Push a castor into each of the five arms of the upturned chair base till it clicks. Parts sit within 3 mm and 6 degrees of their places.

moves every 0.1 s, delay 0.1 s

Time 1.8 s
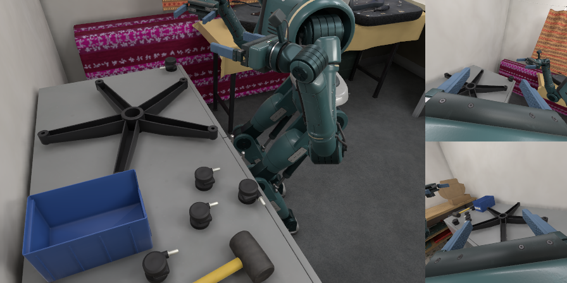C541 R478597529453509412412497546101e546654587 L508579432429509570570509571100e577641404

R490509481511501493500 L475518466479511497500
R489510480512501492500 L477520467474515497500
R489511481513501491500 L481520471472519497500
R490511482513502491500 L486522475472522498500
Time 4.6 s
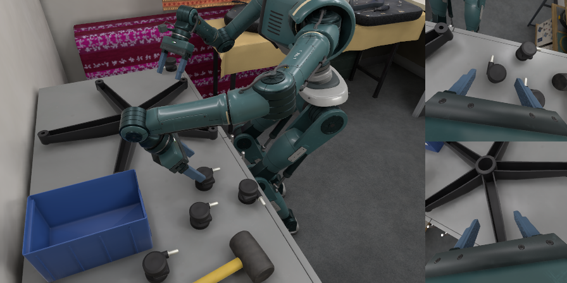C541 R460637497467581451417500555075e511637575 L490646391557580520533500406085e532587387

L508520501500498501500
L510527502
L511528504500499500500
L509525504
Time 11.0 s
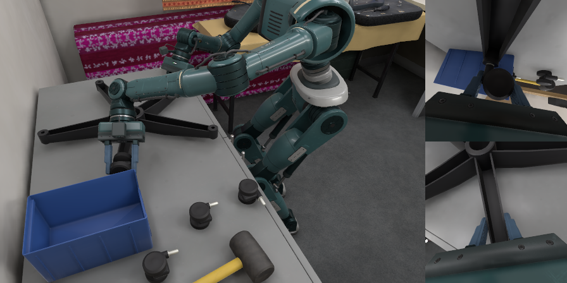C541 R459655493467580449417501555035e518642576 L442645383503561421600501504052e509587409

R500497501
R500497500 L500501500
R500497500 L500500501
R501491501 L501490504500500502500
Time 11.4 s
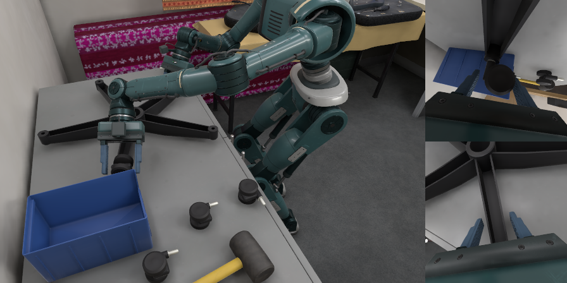C541 R459653493467580450417500555059e517642576 L442645383503561420600502505070e509587409

R502482505500500500526 L501478509501500504505
R503472512500502499500e494495501 L502471519505499511500
R503468519501504499500e493494503 L504471529508497519500
R503472527501506499500 L506480533511495525500
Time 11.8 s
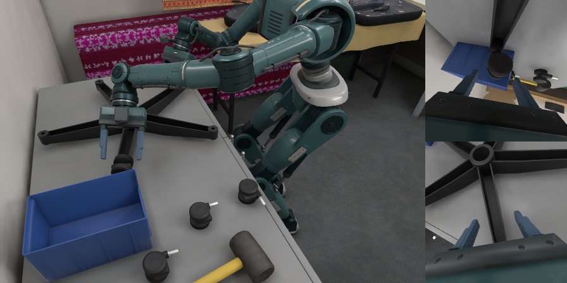C541 R460643498466580451418500558085e515639577 L443633391494566425598518508075e513580403

R501480536501509499500 L506491534514494529500
R500489541501511499500 L506499534516493529500
R500495543501512500500e506494534 L507502535518491527500
R499499544501511500500e509493537 L507503536521491525500
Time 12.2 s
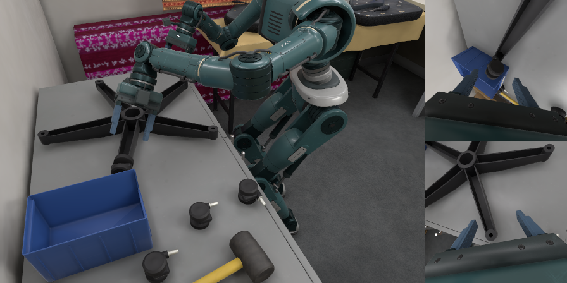C541 R461636516459581458428500570085e516638589 L446631407471575441580553527075e522581394

R499499545501512500500 L508504537523491524500
R500500544500512500500 L508505537526490522500
R500500544500512500500 L508505537528489519500
R499500544500512500500 L509505536530489515500
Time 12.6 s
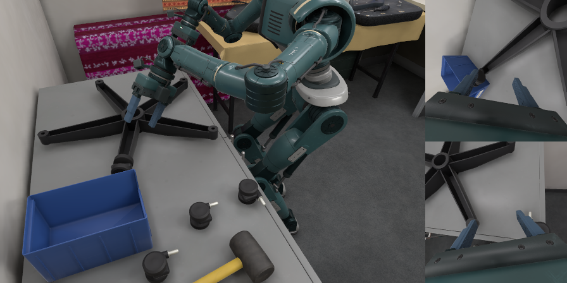C541 R461636533453581465440500580085e522637599 L450632421454580462557560556075e527585390

R499501544500512501500 L509507537532489512500
R498504543500511501500e525498523 L509508536532488509500
R497508541500511501500e526499520 L509509536533489506500
R494515530500509501500e523501514 L508508532529491503500
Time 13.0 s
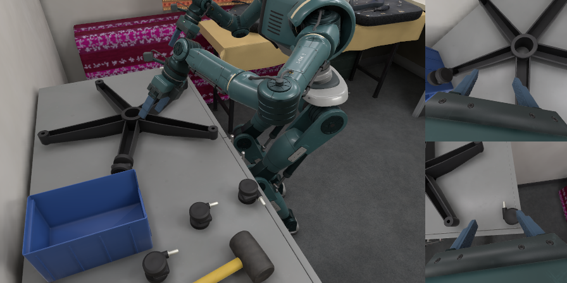C541 R461637552447580474455500590085e532635611 L454635438445583493536531588075e534590386

R492520519500506501500e517503507 L508508528523493501500
R493518509 L506507521516496500500
R496512503500501500500 L505505514510497500500
R498506500 L502502507505499500500
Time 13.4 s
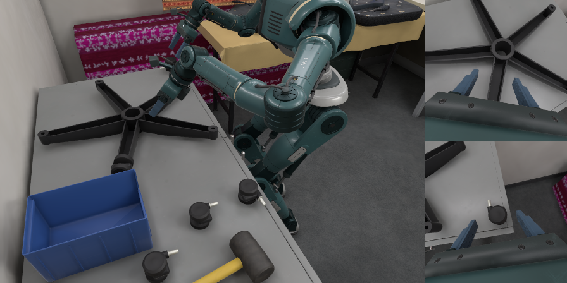C541 R458645560444580477463500593085e540636615 L458638449443581515526501596075e538594385

hold
hold
hold
R497508498
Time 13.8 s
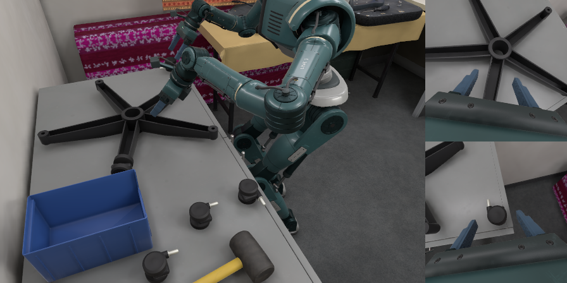C541 R458646560444580477463500593085e540636615 L458638450444581516527500596075e538594385

R494516497500501500500
R492523496
R491526495
R491524496
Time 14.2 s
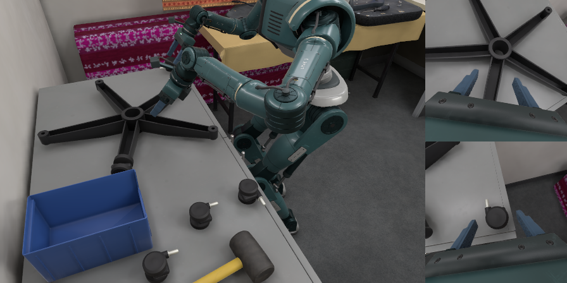C541 R454655558444580478463500593085e541639612 L458638450444581516527500596075e538594385

R493519497500500501460
R496512499500500501460
R498507500500500500460
R499502500500500500460
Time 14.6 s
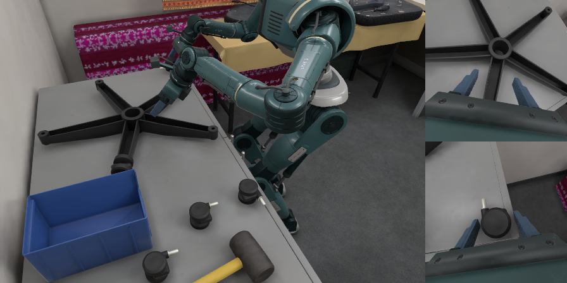C541 R452661557444580478463500593065e542640610 L458638450444581516527500596075e538594385

R500500500500500500460
R500500500500500500460
R500500500500500500490
R500500500500500500490
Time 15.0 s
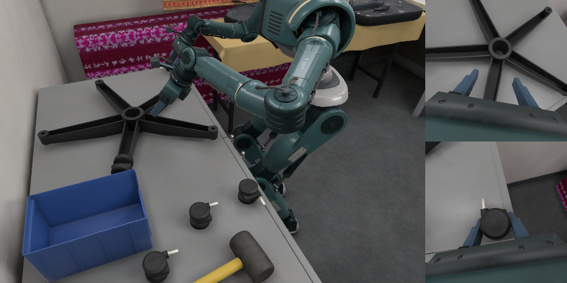C541 R452661557444580478463500593052e542640610 L458638450444581516527500596075e538594385

R500500500500500500490
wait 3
R498487498502498501500 L500504500
R495474496504495502500 L499510501
R487464490509487505500 L498516501500499501500
R480462483515479508500 L497521500
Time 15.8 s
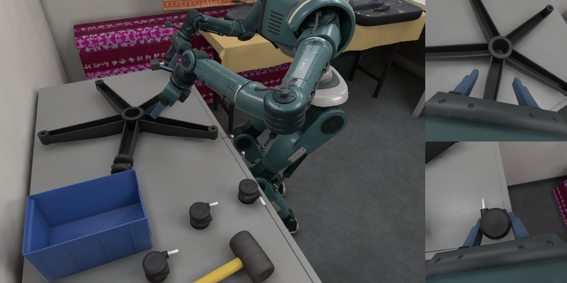C541 R449652555443579478454491589052e535637611 L458642450443581516526500597075e538596385

R476465480519474510500 L496523500
R475472478520473511500e466482491 L497523501
R474478478521472512500e469483489 L497519501
R474482478521472512500e471482489 L498516501500500500460
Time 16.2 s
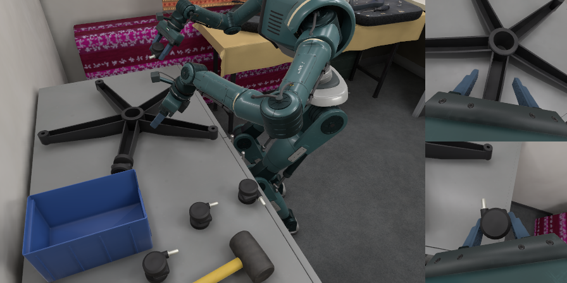C541 R438639546439576479428459556052e518629607 L456652450443580515526500597075e537600387

R473484478522472512500e473482489 L498512501500500500460
R474486478522473512500 L499507500500500500460
R474488477523473512500 L500503500500500500460
R474490477524472512500 L500501500500500500460
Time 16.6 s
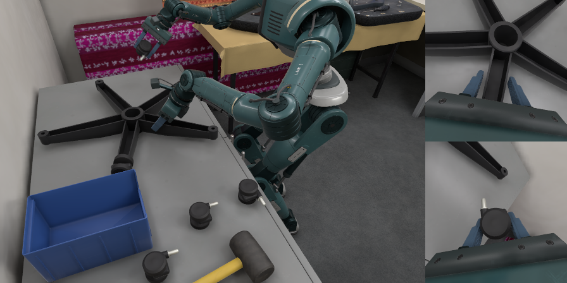C541 R426633536435573478425434504052e507620602 L456656450443581515526500597045e537601387

R474492478524473512500 L500500500500500500460
R474494478524474512500 L500500500500500500490
R473495477525474512500 L500500500500500500490
R474495477525474512500 L500500500500500500490
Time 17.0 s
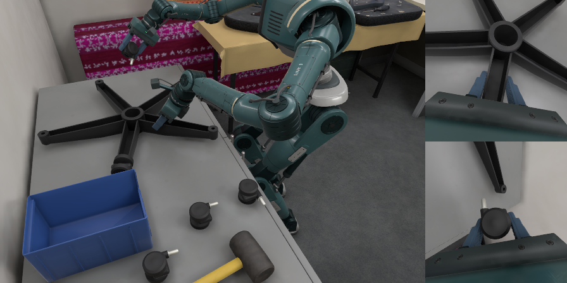C541 R414630526431569479446431451052e498611595 L456656451443581516526500597041e537601387

R474496477525474512500
R474497478525475512500
R474497477526475512500
R475498477526476512500
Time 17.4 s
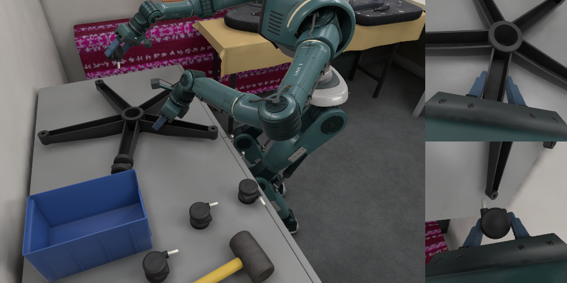C541 R403629518428566478479450416052e492605588 L456656451443581516526500597041e537601387

R475499478526477511500
R476502479526477511500
R479506481522481510500
R483510485518485508500
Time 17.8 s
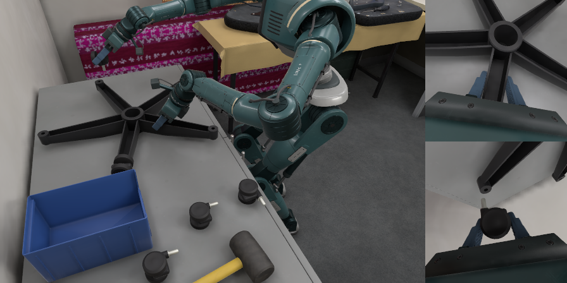C541 R391629508424562478520491403052e487596572 L456656451443581515526500597041e537601387

R490513490512490505500
R496513495506495503500
R499509498502498501500
hold
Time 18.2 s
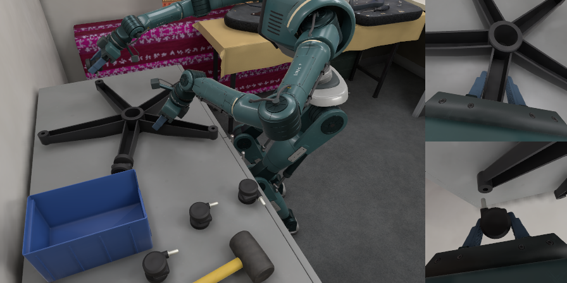C541 R388634505423560478530504405052e487596566 L456656451443581516526500597041e537601387

hold
hold
hold
R502503497499500500500 L500501500
R503505494498500500500 L500502499
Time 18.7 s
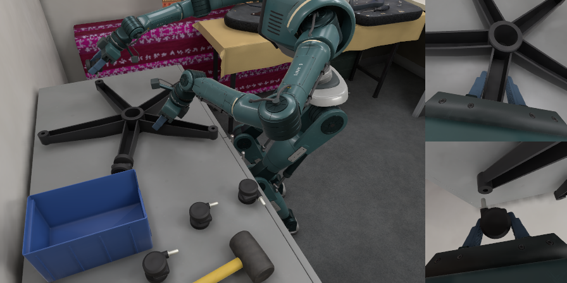C541 R388634505423560478530504405052e487596566 L456656451443581516526500597041e537601387

R502504495 L500504499
R500503498
R500505500 L500505499
R500508500
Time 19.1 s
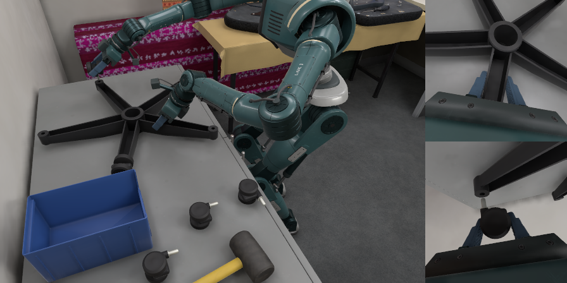C541 R389636503423560477530502405052e487598565 L456656451443580516526500596041e537601387

R500510500
R500510499
R499509499
R500511500
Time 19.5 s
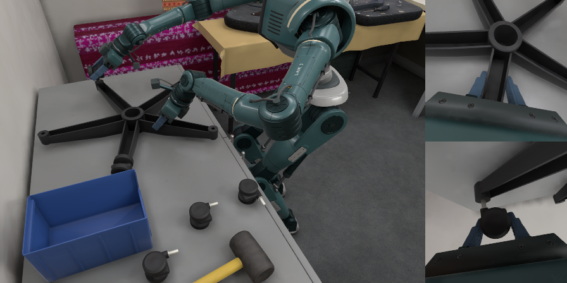C541 R389639503423560477530502405052e488599565 L456656451443580516527500596041e537601387

R500513500
R500514500
R500513500
R501517500
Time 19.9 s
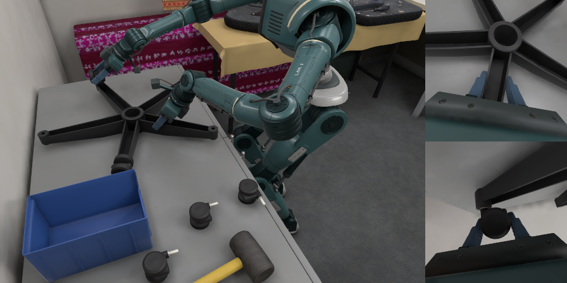C541 R388643503422559477530503405052e488601563 L456656451442580516527500596041e537601387

R501518500
R501515499
R501504499e501504500
R501495499
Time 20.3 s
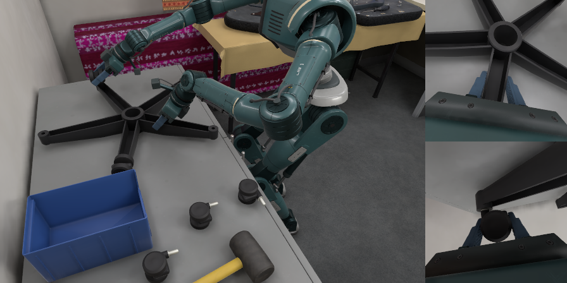C541 R388644503422559477530504405052e488602563 L456656451442580516527500596041e537601387

R501493499
hold
hold
hold
